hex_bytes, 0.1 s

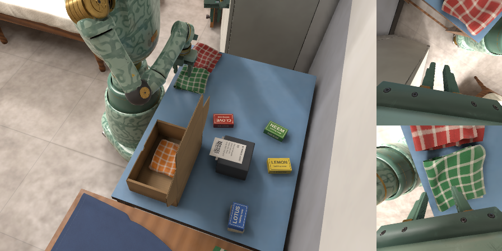R -22 1019 974, -1 100 -1, 94 1 -35, 52. L 125 966 1258, -1 100 0, -100 -1 1, 18. Base. Camera 1063, 0 83 56, 100 0 0

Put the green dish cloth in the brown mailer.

7FE80183880880B7FF86B800800800800800800D58800800800
